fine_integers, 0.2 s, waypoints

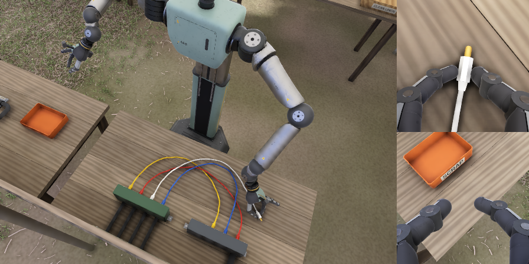R 399 -583 1107, 58 -41 -71, -57 -82 1, 25, tips 0 -22 145, 23 102 129, 0 21 147, -23 101 131. L 502 602 858, 36 56 -75, 84 -54 0, 13, tips 0 18 145, 23 -102 129, 0 -13 147, -23 -103 129. Base. Camera 949 424 2148, -46 -20 -86, -49 87 6
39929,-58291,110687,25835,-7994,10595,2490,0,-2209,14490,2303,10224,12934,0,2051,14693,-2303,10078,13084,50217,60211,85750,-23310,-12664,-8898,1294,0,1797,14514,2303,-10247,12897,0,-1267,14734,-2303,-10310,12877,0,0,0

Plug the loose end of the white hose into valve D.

39981,-58130,110787,25837,-7998,10601,2472,0,-2195,14493,2303,10248,12943,0,2041,14698,-2303,10384,12781,50444,59775,88127,-23809,-11955,-8975,50,0,497,13914,2303,-9847,13297,0,833,13634,-2303,-10010,13177,-18,7,3
